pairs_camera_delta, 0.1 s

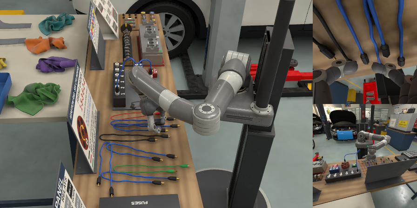R 24 107 1779, 39 80 46, 34 -59 73, 28, tips 0 -27 158, 30 122 159, 0 24 160, -30 125 157. Base. Camera 1171, 3 -80 -60

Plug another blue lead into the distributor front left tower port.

position x=+0 y=+12 z=+10 rotation rx=+0.0 ry=+0.2 rz=-0.2 grip=+1 thumb thumb_x=+0 thumb_y=+0 thumb_z=+0 index index_x=+0 index_y=+4 index_z=-4 middle middle_x=+0 middle_y=+0 middle_z=+0 ring ring_x=+0 ring_y=+0 ring_z=+0 | base forward=+0 left=+0 turn_left=+0.0
